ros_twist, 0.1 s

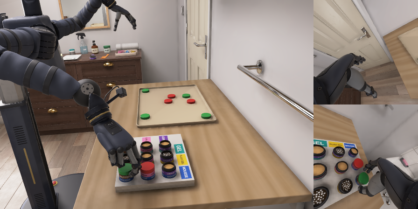R 263 -692 57, 0 0 -100, 49 -87 0, 50, tips 15 14 124, 24 79 125, 6 79 125, -10 40 62, -22 39 56. L 495 269 320, 0 0 -100, -100 0 0, 96, tips 15 12 123, 21 -106 124, 4 -106 125, -13 -107 122, -28 -104 102. Base. Camera 183 -1261 467, 28 88 -38, 95 -32 -6

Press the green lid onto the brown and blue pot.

right_twist: {linear: {x: 0.001, y: -0.001, z: 0.018}, angular: {x: 0.00, y: 0.00, z: 0.00}}
right_gripper: {position: 0.050}
right_thumb: {thumb_x: 0.000, thumb_y: 0.000, thumb_z: 0.000}
right_index: {index_x: 0.000, index_y: 0.000, index_z: 0.000}
right_middle: {middle_x: 0.000, middle_y: 0.000, middle_z: 0.000}
right_ring: {ring_x: 0.000, ring_y: -0.003, ring_z: 0.011}
right_little: {little_x: 0.000, little_y: 0.000, little_z: 0.000}
left_twist: {linear: {x: 0.000, y: 0.000, z: 0.000}, angular: {x: 0.00, y: 0.00, z: 0.00}}
left_gripper: {position: 0.096}
left_thumb: {thumb_x: 0.000, thumb_y: 0.000, thumb_z: 0.000}
left_index: {index_x: 0.000, index_y: 0.000, index_z: 0.000}
left_middle: {middle_x: 0.000, middle_y: 0.000, middle_z: 0.000}
left_ring: {ring_x: 0.000, ring_y: 0.000, ring_z: 0.000}
left_little: {little_x: 0.000, little_y: 0.000, little_z: 0.000}
cmd_vel: {linear: {x: 0.000, y: 0.000}, angular: {z: 0.00}}
